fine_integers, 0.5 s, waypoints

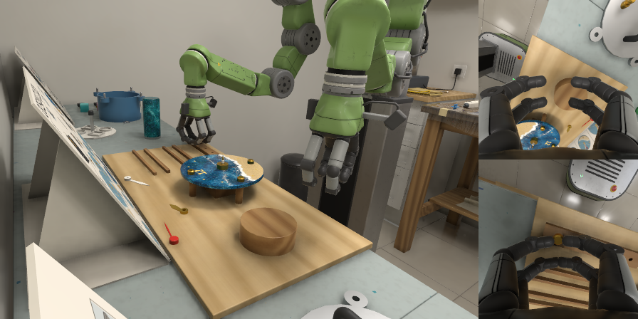R 405 -212 26, 0 0 -100, -32 95 0, 10, tips 18 -13 130, 18 13 131, -18 6 130, -18 -6 130. L 451 352 127, 0 0 -100, 91 41 0, 33, tips 18 25 131, 18 -25 131, -18 -25 130, -18 24 131. Base. Camera 851 661 340, -54 -76 -35, -83 56 6
40528,-21190,2567,-5097,30959,-22,996,1839,-1262,13029,1842,1334,13082,-1842,570,12974,-1842,-619,12959,45067,35160,12707,-16987,-26417,38,3330,1843,2473,13073,1842,-2457,13093,-1842,-2459,13048,-1842,2443,13059,0,0,0

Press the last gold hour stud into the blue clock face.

41629,-18819,5540,-5106,30947,-11,0,1839,-934,12868,1842,634,12771,-1842,159,12747,-1842,-147,12734,45058,35150,12722,-16988,-26421,36,3302,1843,2493,13118,1842,-2497,13149,-1842,-2504,13084,-1842,2485,13098,-12,-1,0
